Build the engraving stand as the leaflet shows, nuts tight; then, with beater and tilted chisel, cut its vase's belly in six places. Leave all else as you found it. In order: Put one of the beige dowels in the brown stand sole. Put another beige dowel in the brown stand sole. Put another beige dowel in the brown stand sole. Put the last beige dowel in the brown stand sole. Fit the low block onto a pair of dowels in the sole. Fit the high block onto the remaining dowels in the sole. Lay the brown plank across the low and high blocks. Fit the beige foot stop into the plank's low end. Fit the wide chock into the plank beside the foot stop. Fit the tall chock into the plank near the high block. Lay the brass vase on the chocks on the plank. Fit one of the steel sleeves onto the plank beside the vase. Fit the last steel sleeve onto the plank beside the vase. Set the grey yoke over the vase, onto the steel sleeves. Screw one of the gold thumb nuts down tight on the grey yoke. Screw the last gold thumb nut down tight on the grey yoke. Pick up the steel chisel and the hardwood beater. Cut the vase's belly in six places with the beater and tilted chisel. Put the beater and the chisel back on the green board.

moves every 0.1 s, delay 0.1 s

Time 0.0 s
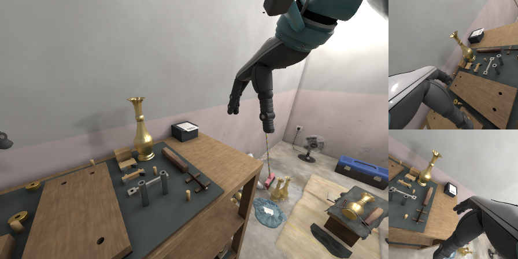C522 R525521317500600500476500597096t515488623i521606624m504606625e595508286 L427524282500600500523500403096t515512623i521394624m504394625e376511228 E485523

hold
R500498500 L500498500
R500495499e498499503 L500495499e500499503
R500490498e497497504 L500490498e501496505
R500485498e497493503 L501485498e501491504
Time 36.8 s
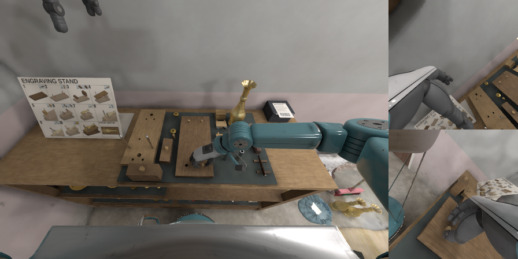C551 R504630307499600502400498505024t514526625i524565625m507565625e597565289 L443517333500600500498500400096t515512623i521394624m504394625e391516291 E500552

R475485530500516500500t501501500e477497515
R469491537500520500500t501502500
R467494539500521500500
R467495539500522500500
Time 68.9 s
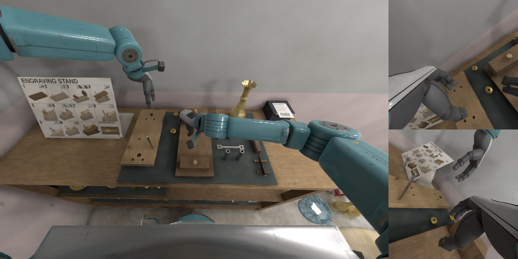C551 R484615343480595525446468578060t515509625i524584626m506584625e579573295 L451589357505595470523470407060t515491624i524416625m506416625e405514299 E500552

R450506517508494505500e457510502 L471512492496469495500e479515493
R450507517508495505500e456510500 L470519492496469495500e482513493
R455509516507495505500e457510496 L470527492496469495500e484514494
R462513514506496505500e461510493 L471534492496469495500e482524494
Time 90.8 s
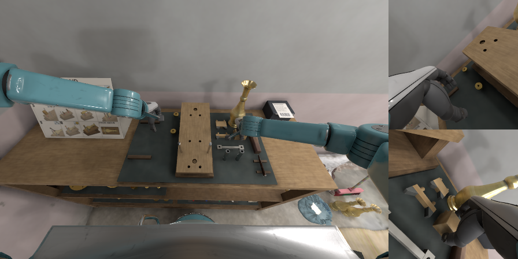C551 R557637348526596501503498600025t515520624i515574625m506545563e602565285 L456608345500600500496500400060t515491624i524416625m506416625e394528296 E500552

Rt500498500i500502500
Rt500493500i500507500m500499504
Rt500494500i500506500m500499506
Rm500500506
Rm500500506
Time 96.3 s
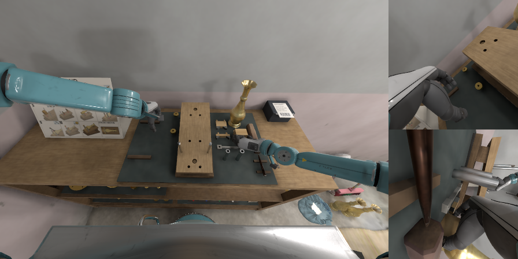C551 R556637344503550586400500504035t515511624i515578625m506544568e619568261 L456608345500600500496500400060t515491624i524416625m506416625e394528296 E500552

R500494500
R500483500m500500497
R500470500
R500458500i501484498m500500497
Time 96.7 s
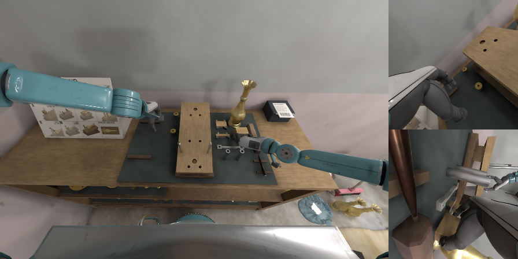C551 R556630344503550586400500504035t515511624i516578625m506544565e621564261 L456608345500600500496500400060t515491624i524416625m506416625e394527296 E500552

R500450501
R500446501
R500444500
R500444500
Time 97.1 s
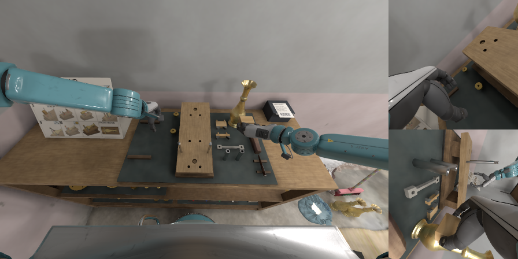C551 R556608344503550587400500504035t515511624i515579625m506544563e625547260 L456608345500600500496500400060t515491624i524416625m506416625e394527296 E500552

R498446499499501501500
R494452497497501501500e501463497
R490457495494500500500e497462499 Le500498500
R484465491490499500500e492457505
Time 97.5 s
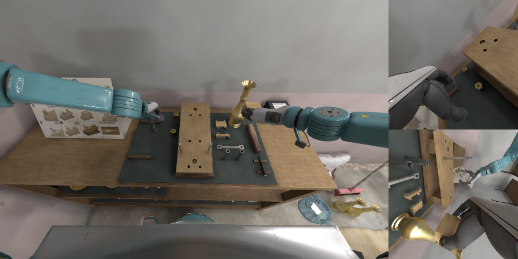C551 R554588343503554584400500504035t515511624i515579625m506544563e626531259 L456609345500600500496500400060t515491624i524416625m506416625e394528296 E500552

R479474486486500500500e487456509
R475479483483500500500e484460511
R470486479479500501500e477459516
R465492475476500501500e468456521
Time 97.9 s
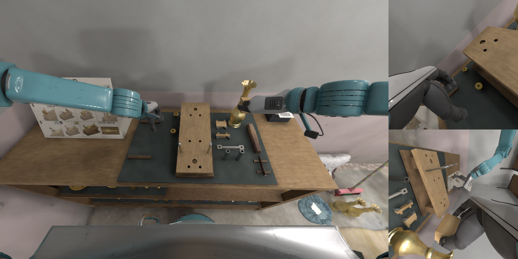C551 R546580336503570572400500503035t515511624i515579625m506544563e621517262 L456608345500600500496500400060t515491624i524416625m506416625e394527296 E500552

R463496475474501501500e466462522
R462497476475500501500e472481523
R462499475475500501500e483503525
R460499472472500502500e485515529
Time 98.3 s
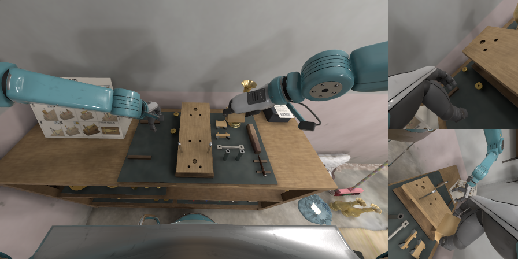C551 R528579324502592538400500504035t515511624i515579625m506544563e608504274 L456608345500600500497500400060t515491624i524416625m506416625e394527296 E500552

R458499471470500502500e479515532
R455499470470499502500e471512533
R455501470470499502500
R457508471470500501500
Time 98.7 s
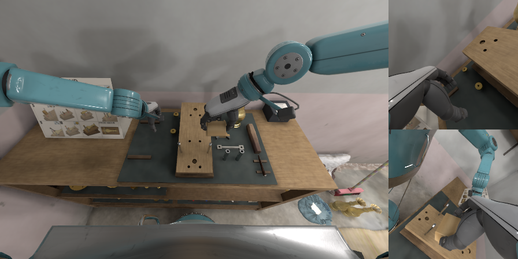C551 R511579312499600501400499503035t515511624i515579625m506544563e600508284 L456608345500600500497500400060t515491624i524416625m506416625e394527296 E500552

R463519475473500501500
R474535483482500501500e475531524
R486547491490501501500e483531518
R495551496e489530512
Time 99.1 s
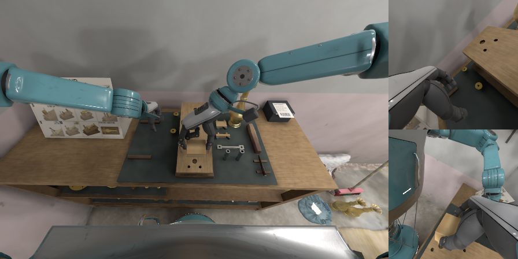C551 R497590301498595469400499503035t515511624i515579625m506544563e587518297 L456608345500600500496500400060t515491624i524416625m506416625e394527296 E500552

R499547499e494528508
R500537501e494524506
R501526503e495517504
R500513502e497508502
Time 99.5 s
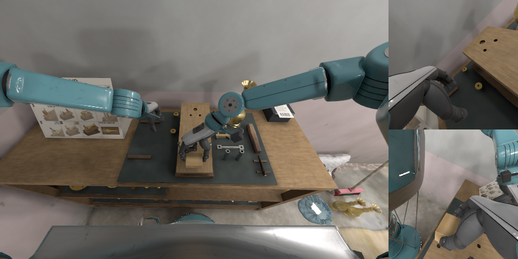C551 R496608301497594466400499504035t515511624i515579625m506544563e583531301 L456608345500600500496500400060t515491624i524416625m506416625e394527296 E500552

Re500500500
hold
hold
hold
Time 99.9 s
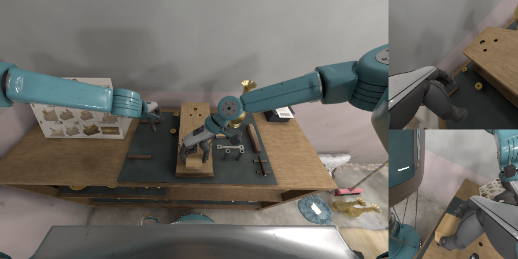C551 R496610301497594467400498504035t515511624i515579625m506544563e583532302 L456608345500600500496500400060t515491624i524416625m506416625e394527296 E500552

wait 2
R501500501499499500500
R502501502
R501502502
R500502501
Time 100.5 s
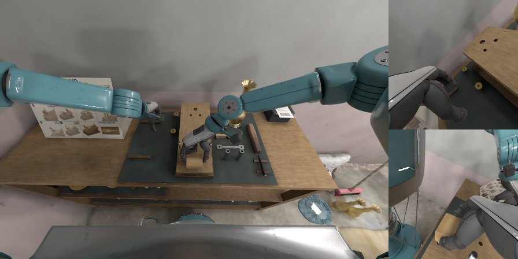C551 R497610302497594466400499503035t515511624i515579625m506544563e583534302 L456608345500600500496500400060t515491624i524416625m506416625e394527296 E500552

R500503500
R500505500500500499500
R500506501
R500506502
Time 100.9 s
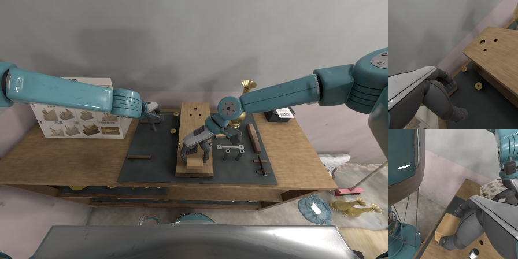C551 R497612302498594466400499503035t515511624i515579625m506544563e582535302 L456608345500600500496500400060t515491624i524416625m506416625e394527296 E500552

R500504501
hold
hold
R500500500
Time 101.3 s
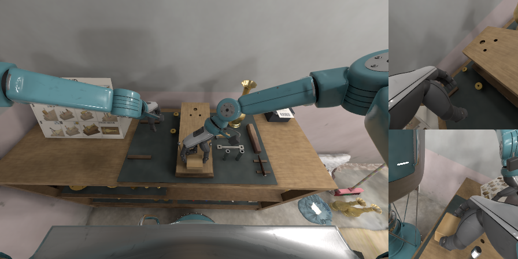C551 R497613302498594466400499503035t515511624i515579625m506544563e582536302 L456608345500600500496500400060t515491624i524416625m506416625e394527296 E500552

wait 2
R500500500t500509499i501491499m500501500
Rt499500500i500499500m500500499
Rt500499500i500501500m500499500
Rt500499500i500502500m500499500
